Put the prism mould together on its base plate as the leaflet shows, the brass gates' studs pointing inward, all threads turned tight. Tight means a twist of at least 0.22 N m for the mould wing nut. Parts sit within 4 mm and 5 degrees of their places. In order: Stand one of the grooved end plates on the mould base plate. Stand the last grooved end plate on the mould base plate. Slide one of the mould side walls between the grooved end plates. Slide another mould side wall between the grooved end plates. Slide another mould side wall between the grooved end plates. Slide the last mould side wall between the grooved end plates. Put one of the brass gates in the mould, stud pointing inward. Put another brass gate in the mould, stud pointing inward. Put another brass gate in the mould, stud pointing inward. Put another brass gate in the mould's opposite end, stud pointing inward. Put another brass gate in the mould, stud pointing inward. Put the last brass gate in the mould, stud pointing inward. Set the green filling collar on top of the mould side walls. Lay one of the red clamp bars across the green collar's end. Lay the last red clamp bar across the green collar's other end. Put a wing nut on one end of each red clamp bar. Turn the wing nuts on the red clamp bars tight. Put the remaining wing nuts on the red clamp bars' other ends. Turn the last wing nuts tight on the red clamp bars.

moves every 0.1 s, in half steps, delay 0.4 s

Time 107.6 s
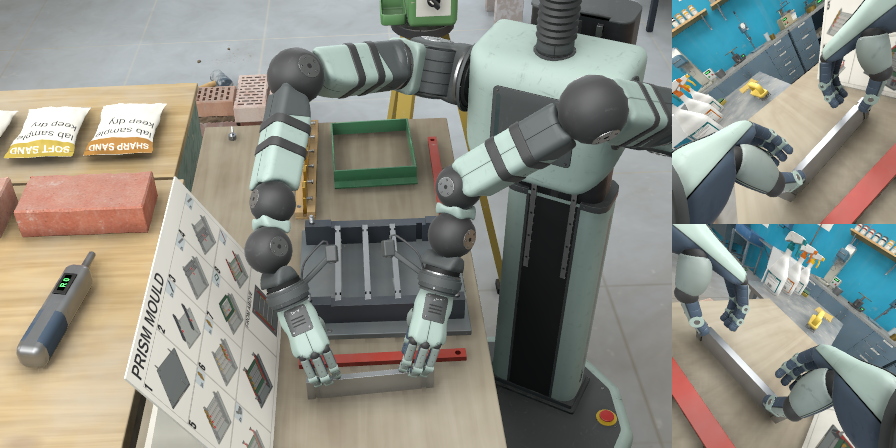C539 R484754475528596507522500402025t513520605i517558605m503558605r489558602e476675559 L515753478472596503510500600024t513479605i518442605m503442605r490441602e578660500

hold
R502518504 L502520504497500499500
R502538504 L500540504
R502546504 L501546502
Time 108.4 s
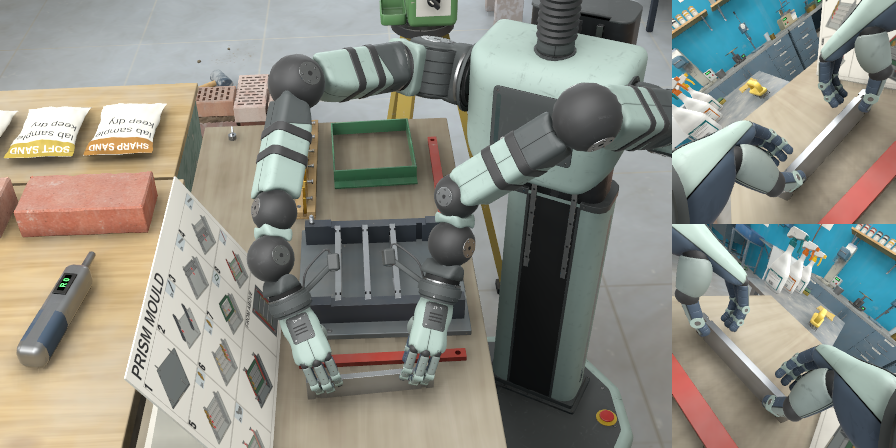C539 R484758475528596507522500402025t513520605i517558605m503558605r489558602e476678558 L515757477473596502510501600024t513479605i518442605m503442605r490441602e576663500

Rt500502500i500499500m500498500r500499500 Lt500498500i500501500m500501500r500502500
Rt500506500i500496500m500495500r500496500 Lt500495500i500504500m500504500r500505500
Rm500495500 Li500504500r500505500
Rt500505500i500496500m500494500r500496500 Lt499495500i500504500m500505500r500506500
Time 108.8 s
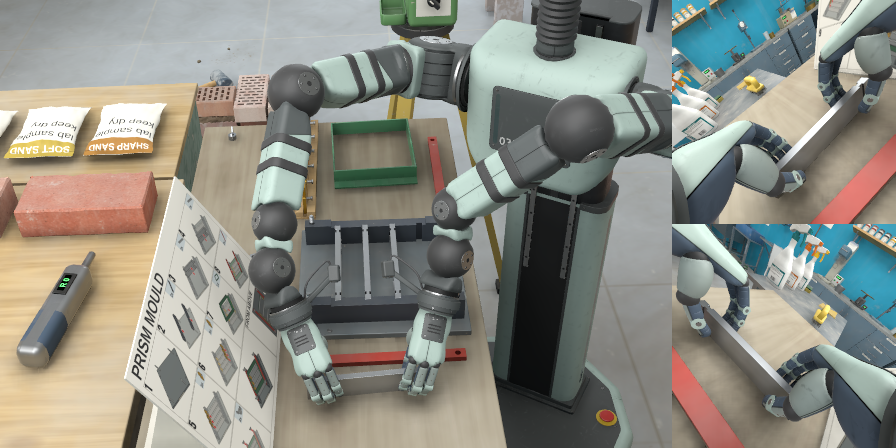C539 R484763475528596507522500402025t513520605i517558605m503558605r489558602e476681556 L515763477473596502510501600024t513479605i518442605m503442605r490441602e574667500

Rt500505500i500496500m500494500r500496500 L503498501t499495500i500504500m500505500r500506500
Rt500505500i500496500m500494500r500496500 Lt500495500i500504500m500505500r500506500
Rt500505500i500495500m500494500r500496500 Lt500495500i500505500m500505500r500506500
Rt500505500i500495500m500499499r500496500 Lt500498500i500505500m500505500r500506500
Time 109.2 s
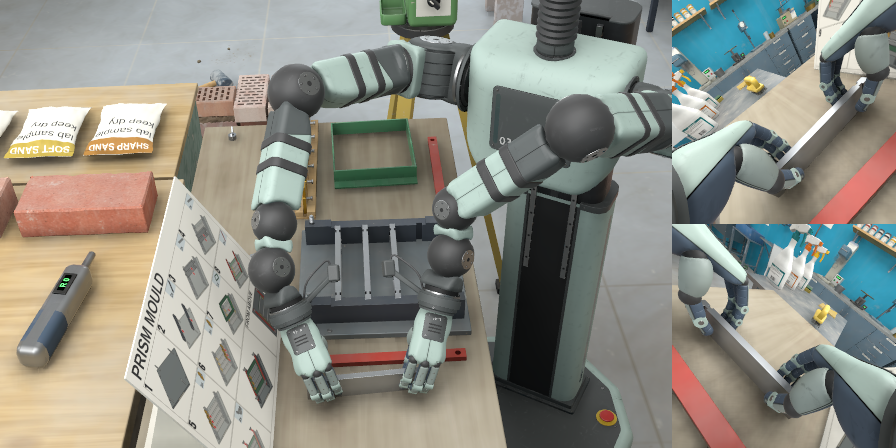C539 R484763475528596507522500402016t513525605i517555605m503553605r489555602e476681557 L515763477473596502510501600017t513475605i518446605m503446605r490446602e574667500

Rt500502499i500499500m500498499r500495500 Lt500500499i500500499m500505500r500506500
Rt501511496i500495498m501495498r500494500 Lt501493498i500503499m500501499r500503500
Rt502521491i500490496m501492497 Lt502482494i499508497m500502498r500503499
Rt503526487i500486494m501490495r501495499 Lt503473489i499513496m500505497r500502499
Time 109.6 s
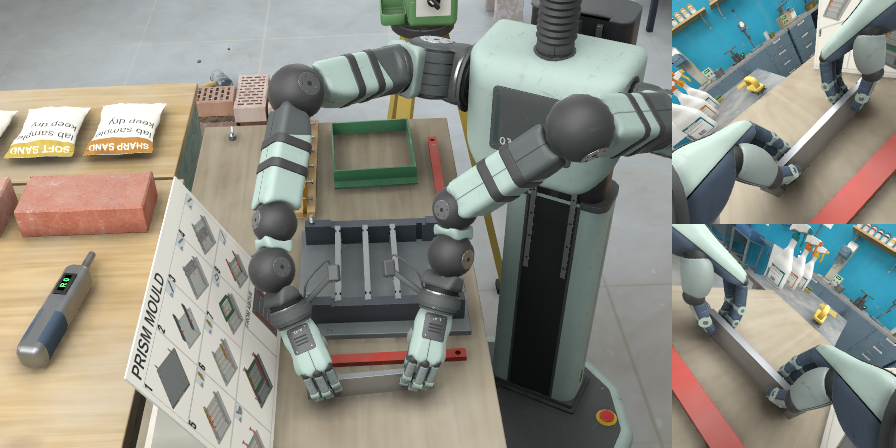C539 R484763475528596507522500402008t513530605i517551606m503548606r489550602e476681556 L515763477473596502510501600008t512471605i518450606m503451605r490453603e574667500

Lt503472487i499514494m500507497r500503498
Ri499486494m500490495r501495498 Li500515494r501505498
Rt502525488 Lm501507496r501506497
hold
